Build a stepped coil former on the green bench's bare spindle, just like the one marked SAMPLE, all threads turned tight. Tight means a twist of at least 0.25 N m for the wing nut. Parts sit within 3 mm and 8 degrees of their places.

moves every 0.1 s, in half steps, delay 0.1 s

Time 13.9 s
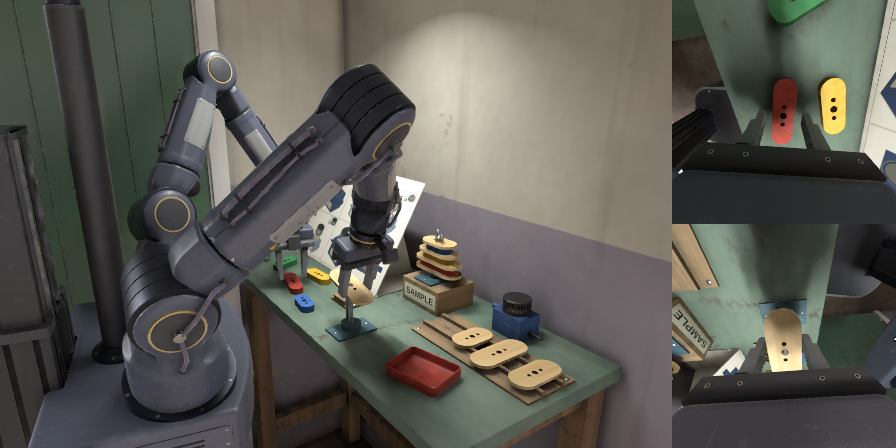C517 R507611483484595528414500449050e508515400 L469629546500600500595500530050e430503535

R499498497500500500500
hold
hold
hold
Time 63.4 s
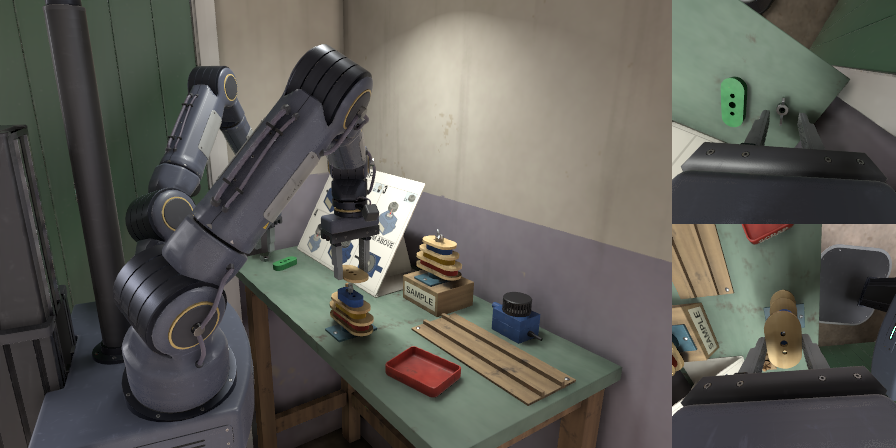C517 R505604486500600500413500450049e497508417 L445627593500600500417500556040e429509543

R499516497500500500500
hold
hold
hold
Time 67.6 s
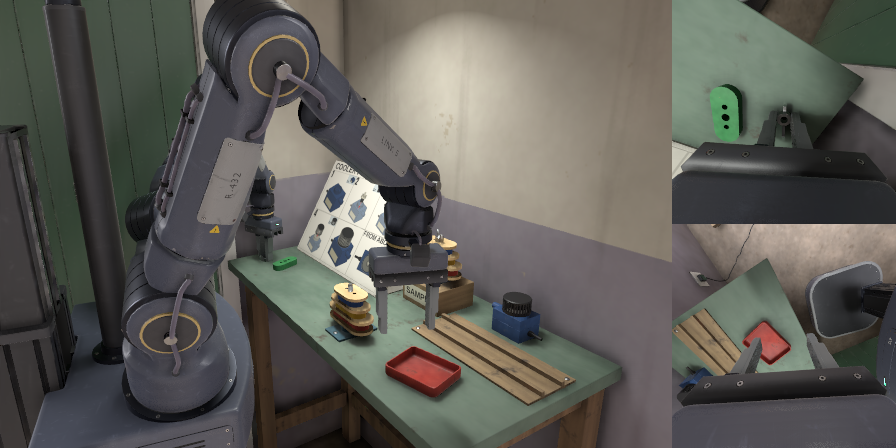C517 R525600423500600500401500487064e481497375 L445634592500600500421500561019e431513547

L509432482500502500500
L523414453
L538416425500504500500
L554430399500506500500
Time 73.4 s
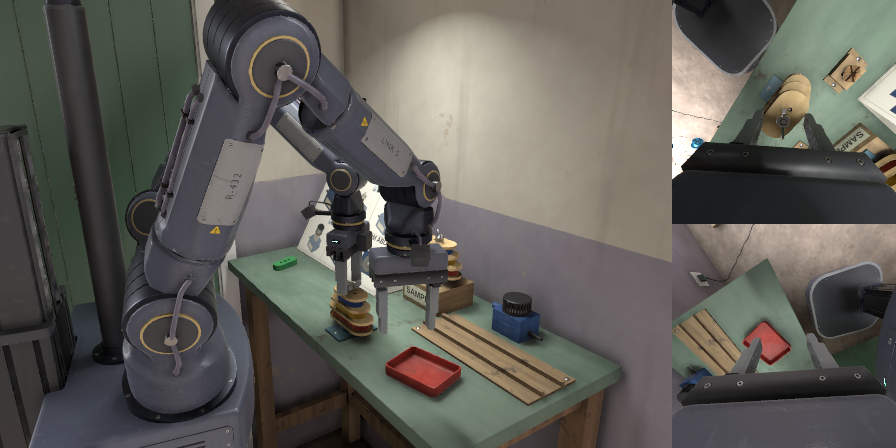C517 R525600423500600500401500487064e481497375 L504610486500600500546500589058e450499509

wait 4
L499500502
hold
L497500501
hold
hold
L498486496
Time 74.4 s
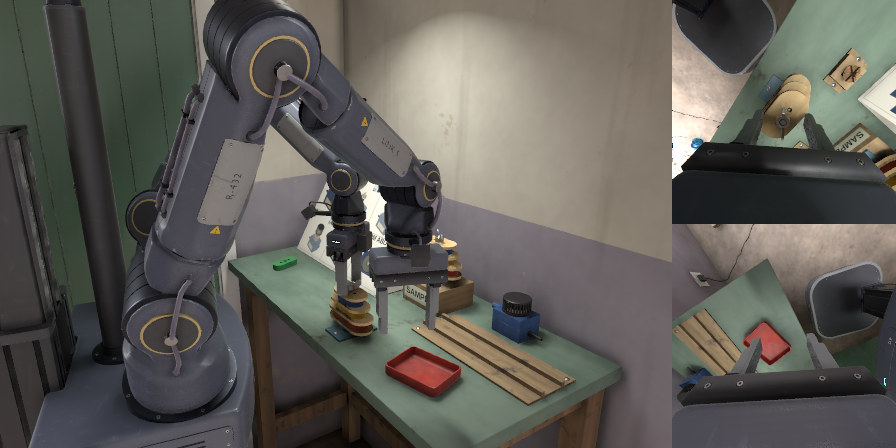C517 R525600423500600500401500487064e481497375 L504610486500600500546500589058e450499509

L499476490
L507480476
L515492463
L511500455
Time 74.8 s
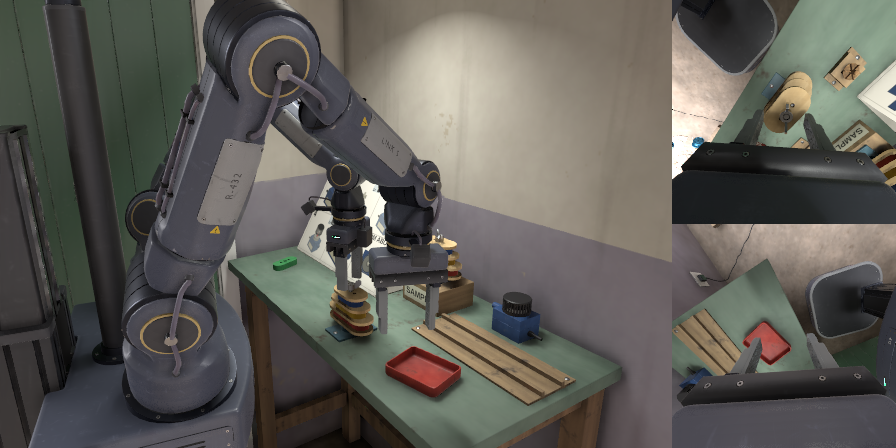C517 R525600423500600500401500487064e481497375 L505607484500600500546500589058e449498508

L499500455
L484498460
L471498466
L462500475498492499500
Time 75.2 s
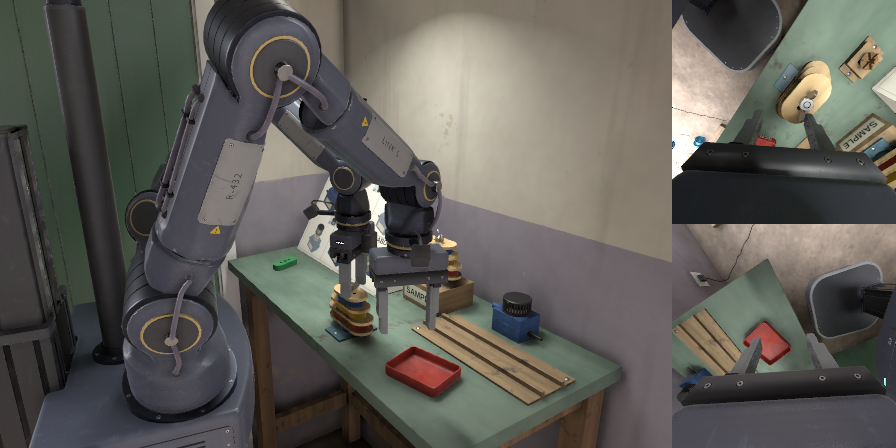C517 R525600423500600500401500487064e481497375 L506607476500600501546500589059e452499504

L457500490498480499500
L462500510500474500500
L467500524500472500500
L483500536500472500500
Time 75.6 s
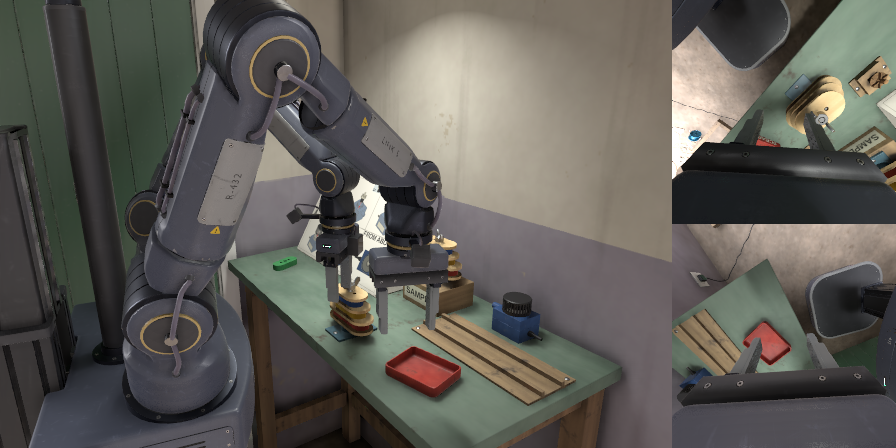C517 R525600423500600500401500487064e481497375 L498607473500600500536500593058e448496502

L499498544500470500500
L516500543499472502500
L530500539500470500500
L545500527502472501500
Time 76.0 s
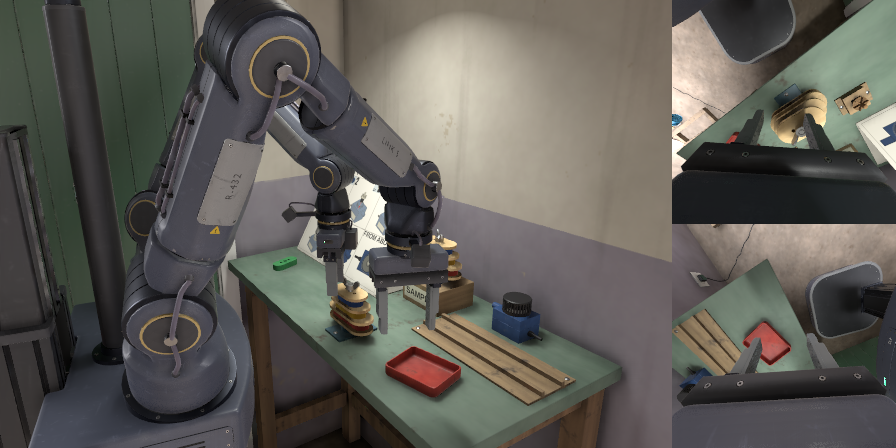C517 R525600423500600500401500487064e481497375 L498607481500600500516500599057e445495505

L552498510502472501500
L553498490501472498500
L547500477501472498500
L532500463501472498500
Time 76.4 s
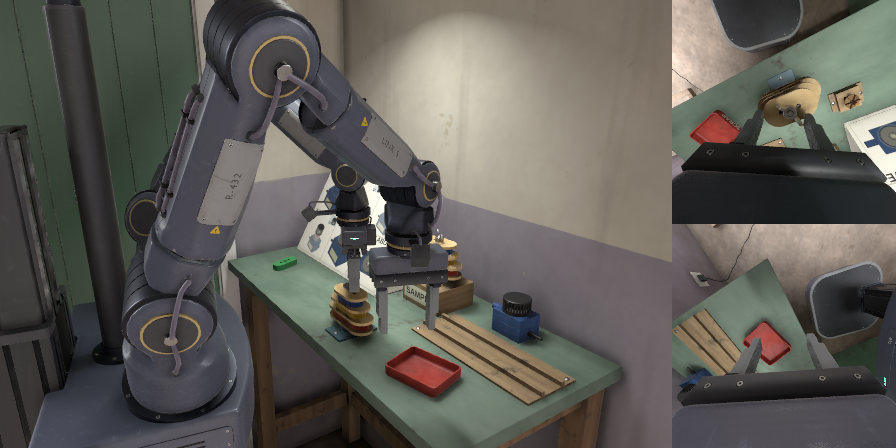C517 R525600423500600500401500487064e481497375 L508607483500600500496500600058e451498503

L517500456500472500500
L499498455498472499500
L484498460498472499500
L469498474499472497500
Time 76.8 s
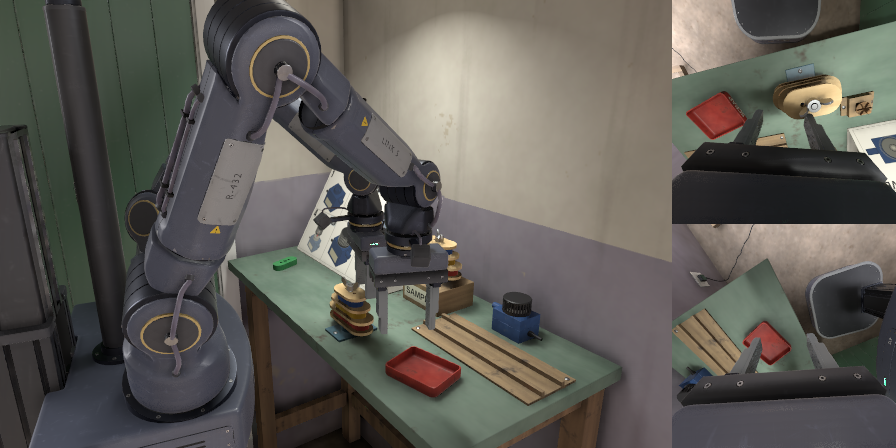C517 R525600423500600500401500487064e481497375 L512608476499600500476499597058e455499497

L461498488498472499500
L460500509500472500500
L466500526500470500500
L476500539500470500500
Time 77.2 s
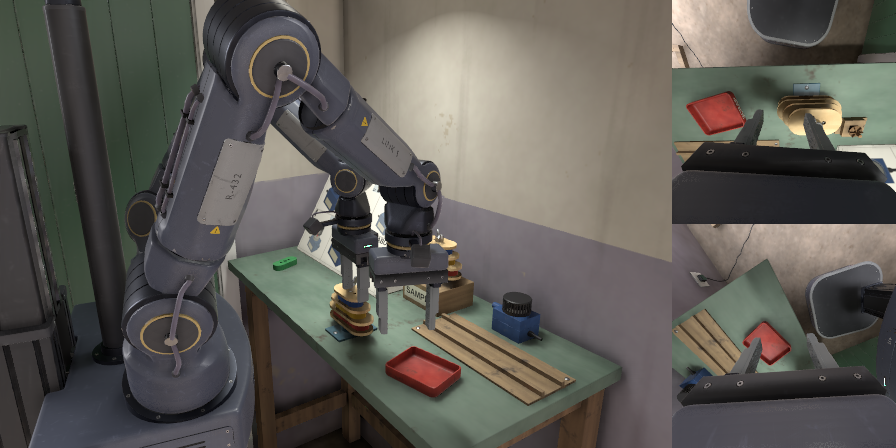C517 R525600423500600500401500487064e481497375 L506607473501600500457500590057e451497494

L489500549499472502500
L506500552501472503500
L524500549500472500500
L538500537500472500500
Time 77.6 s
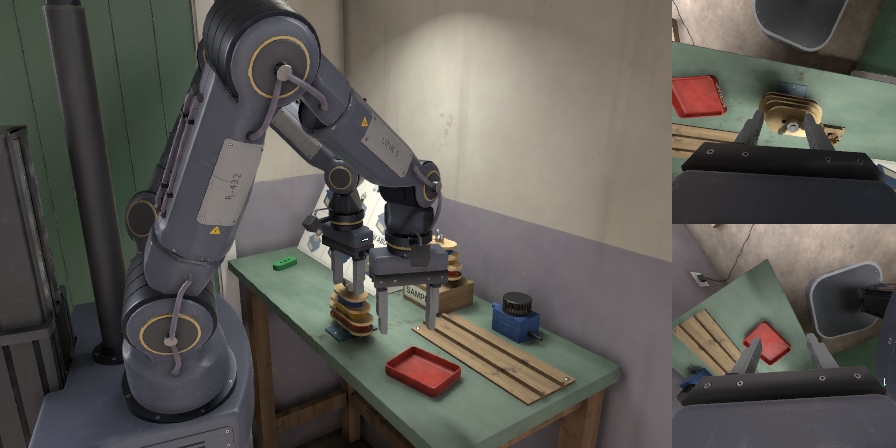C517 R525600423500600500401500487064e481497375 L504608481500600500440500580057e448496497

L547498523500472500500
L549498504502472501500
L545498487501472498500
L534500471501472498500
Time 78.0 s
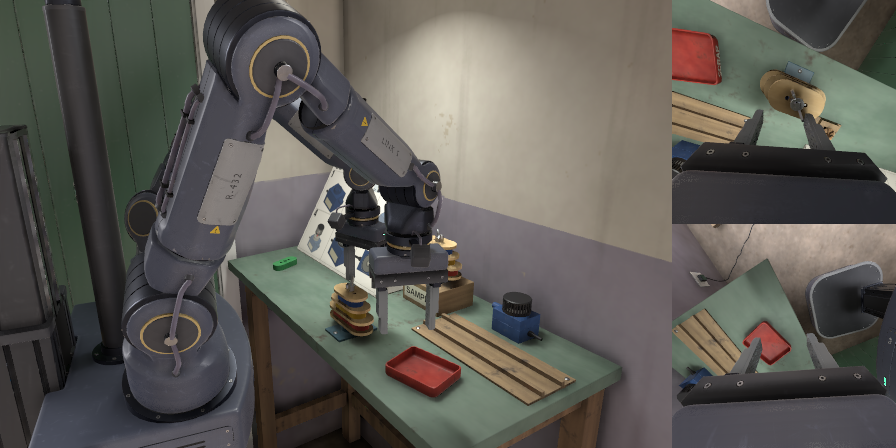C517 R525600423500600500401500487064e481497375 L513608487499600500425500566058e454498496

L522500464501472498500
L505500461498472499500
L487498464498472499500
L469498474498472499500
